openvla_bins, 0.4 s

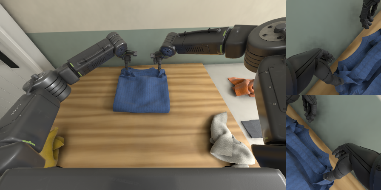R 86 -176 656, 1 61 79, -22 -77 60, 60, tips 12 4 105, 18 76 105, 3 76 106, -10 76 102, -23 77 91. L -89 -183 660, 0 61 79, -10 79 -61, 60, tips 12 -3 105, 18 -76 105, 3 -76 105, -11 -76 102, -23 -77 91. Base. Head 0 54. Camera 638, 0 -58 -82

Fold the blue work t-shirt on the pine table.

125 131 136 124 135 138 188 128 128 128 128 128 128 128 128 128 128 128 128 128 128 128 128 131 136 124 125 127 189 128 128 128 128 128 128 128 128 128 128 128 128 128 128 128 128 128 128 128 128
